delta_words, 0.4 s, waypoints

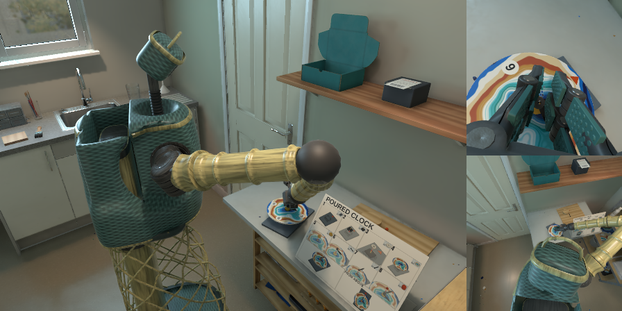R 222 945 1246, -4 69 73, 100 0 6, 14. Base. Camera 1060, -2 49 87, 100 4 0

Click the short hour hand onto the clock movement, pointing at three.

R down 8 tipaway 0 close 5 B500500500
